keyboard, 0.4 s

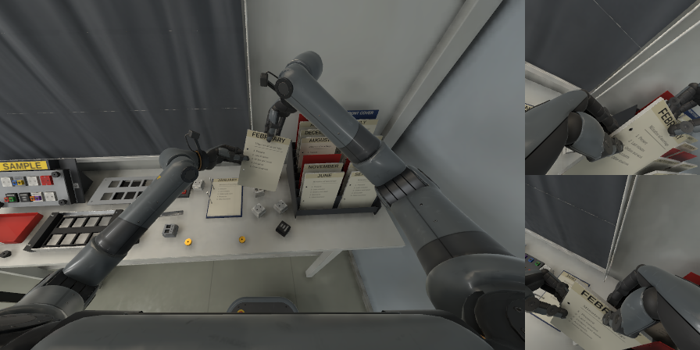R 22 371 472, -26 87 -41, -9 40 91, 0, tips 17 39 123, 24 55 125, 6 55 124, -13 54 120. L -63 433 441, 97 25 -1, 10 -41 -91, 3, tips 16 -36 125, 24 -56 125, 6 -56 125, -13 -56 122. Base. Head 0 50. Camera 722, 0 77 64, 100 0 0

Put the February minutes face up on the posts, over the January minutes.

R> f1 z3 thumb -5 -30 14 index 2 19 8 middle 0 7 3 ring 0 4 1 L> x3 thumb 4 -29 -14 index 0 13 -7 middle 0 6 -4 ring 0 1 -2
